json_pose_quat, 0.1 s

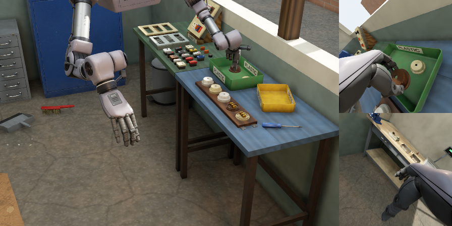R 592 -424 1086, 0 0 -100, 100 0 0, 96, tips 15 -12 123, 26 105 124, 5 106 125, -16 106 122, -40 102 103. L 128 568 874, 0 0 -100, 65 -76 0, 44, tips 16 -17 124, 23 -77 125, 5 -76 125, -12 -43 56, -28 -40 51. Base. Camera 1579 -1010 1820, -68 53 -50, 62 79 0
{"right": {"position": [0.592, -0.424, 1.086], "rotation": [0.000, -0.707, -0.707, 0.000], "gripper": 0.096, "thumb": [0.015, -0.012, 0.123], "index": [0.026, 0.105, 0.124], "middle": [0.005, 0.106, 0.125], "ring": [-0.016, 0.106, 0.122], "little": [-0.040, 0.102, 0.103]}, "left": {"position": [0.128, 0.568, 0.874], "rotation": [0.002, 0.938, 0.345, -0.001], "gripper": 0.044, "thumb": [0.016, -0.017, 0.124], "index": [0.023, -0.077, 0.125], "middle": [0.005, -0.076, 0.125], "ring": [-0.012, -0.043, 0.056], "little": [-0.028, -0.040, 0.051]}, "base": [0.000, 0.000, 0.000]}

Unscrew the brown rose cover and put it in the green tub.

{"right": {"position": [0.592, -0.425, 1.087]}, "left": {"position": [0.096, 0.601, 0.854], "rotation": [0.002, 0.938, 0.346, -0.002], "gripper": 0.029, "thumb": [0.019, -0.039, 0.119], "index": [0.022, -0.064, 0.123], "middle": [0.005, -0.068, 0.123], "little": [-0.028, -0.041, 0.051]}}
